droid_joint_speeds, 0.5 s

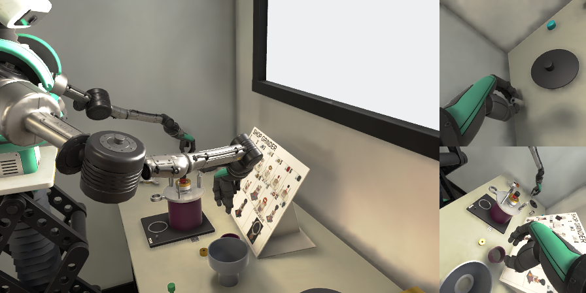R joints 59 51 -70 79 107 -67 -74, 483 -209 172, 0 0 -100, 1 100 0, 30, tips 15 24 124, 24 69 125, 6 69 125, -10 40 66, -22 39 59. L joints 44 33 -26 28 36 -33 0, 586 522 39, -4 13 -99, -96 -27 0, 8, tips 15 -36 124, 24 -61 125, 6 -57 125, -10 -40 61, -21 -39 55. Torso joints 369. Base. Camera 172 -972 651, 34 87 -35, 93 -37 -2

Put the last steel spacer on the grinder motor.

[0.00, 0.00, 0.00, 0.00, 0.00, 0.00, 0.00, 0.69, 0.000, 0.000, 0.000, 0.000, 0.000, 0.000, 0.000, 0.000, 0.000, 0.000, 0.000, 0.000, 0.000, 0.000, 0.000, -0.36, 0.24, 0.04, 0.81, -0.04, -0.31, 0.25, 1.00, 0.000, 0.000, 0.000, 0.000, 0.000, 0.000, 0.000, 0.000, 0.000, 0.000, -0.002, -0.004, -0.002, -0.001, -0.004, 0.000, 0.000, 0.000, 0.000]
